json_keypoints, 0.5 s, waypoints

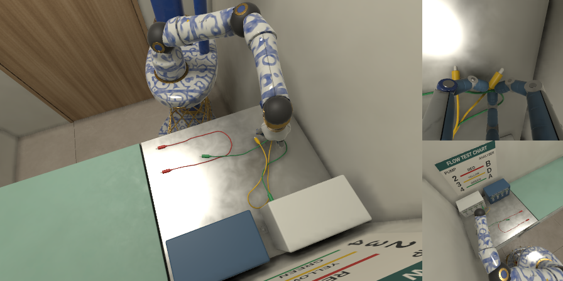R 418 424 35, -18 22 -96, 18 97 19, 6, tips 0 -16 132, 9 7 131, -6 3 131. Base. Camera 761 218 731, -43 -4 -90, 0 100 -4
{"arm": {"points": [439.7, 397.8, 149.7, 415.4, 411.8, 32.3, 420.1, 437.1, 37.3], "thumb": [0.0, -15.7, 131.7], "index": [8.9, 7.1, 131.5], "middle": [-5.5, 3.0, 130.7]}, "base": [0.0, 0.0, 0.000]}

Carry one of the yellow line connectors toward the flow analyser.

{"arm": {"points": [471.6, 344.3, 172.6, 448.1, 370.9, 57.6, 459.0, 387.3, 60.9], "thumb": [0.0, -7.3, 126.5], "index": [-0.9, -0.9, 123.1], "middle": [3.9, -2.4, 123.5]}, "base": [0.2, 0.1, 0.000]}
